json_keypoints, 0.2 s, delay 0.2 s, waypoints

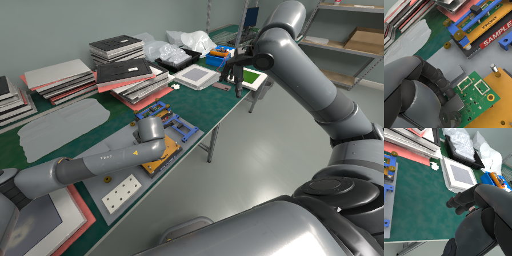R 504 -292 334, 0 0 -100, 100 0 0, 96, tips 17 -13 122, 29 106 123, 6 107 125, -18 107 121. L 503 65 102, -1 1 -100, -85 -53 0, 20, tips 18 -28 123, 25 -65 124, 6 -63 124, -13 -40 59. Base. Camera 125 -23 596, 63 -19 -75, -29 -96 0
{"right": {"points": [504.4, -291.6, 454.2, 446.3, -291.6, 334.2, 562.3, -291.6, 334.1], "thumb": [16.8, -12.7, 121.9], "index": [29.1, 106.0, 123.5], "middle": [5.6, 107.0, 124.6], "ring": [-18.0, 106.8, 121.1]}, "left": {"points": [504.6, 64.0, 222.0, 486.6, 54.8, 102.1, 520.4, 75.8, 102.0], "thumb": [18.3, -28.2, 123.3], "index": [25.2, -65.5, 123.9], "middle": [5.6, -63.5, 123.9], "ring": [-13.3, -40.4, 59.3]}, "base": [0.0, 0.0, 0.000]}

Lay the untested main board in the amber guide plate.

{"right": {"points": [504.7, -291.4, 453.7, 446.7, -291.3, 333.8, 562.7, -291.4, 333.7]}, "left": {"points": [479.6, 46.9, 209.6, 468.0, 41.6, 89.6, 489.0, 54.7, 89.6], "thumb": [18.6, -35.3, 121.8], "index": [24.7, -64.6, 123.5], "middle": [5.6, -59.3, 122.3], "ring": [-13.2, -40.4, 59.7]}, "base": [0.0, 0.0, 0.001]}
